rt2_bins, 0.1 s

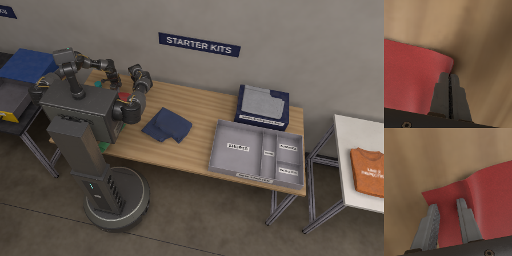R 597 -81 16, -2 0 -100, -100 -1 2, 25. L 599 97 43, 13 0 -99, 99 1 13, 2. Base. Camera -781 -717 1681, 58 8 -81, 21 -98 5

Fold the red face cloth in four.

0 129 128 128 128 129 128 147 128 128 128 128 128 128 255 128 128 128
